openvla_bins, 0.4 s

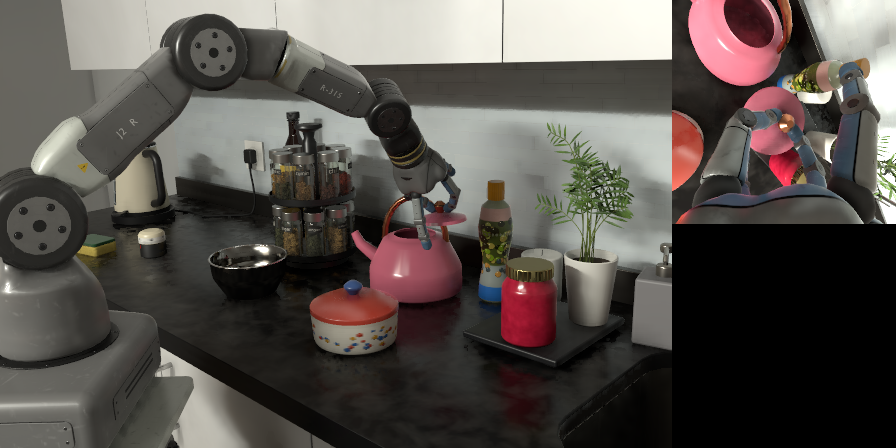R 170 -29 1129, 44 60 67, 83 0 -55, 12, tips 0 -12 123, 76 0 122, 0 13 122, -75 0 122. Camera 466, -5 -97 -25

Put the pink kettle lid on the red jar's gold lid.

169 131 65 130 163 138 1 128 128 128 128 128 128 128 128 128 128 128 128
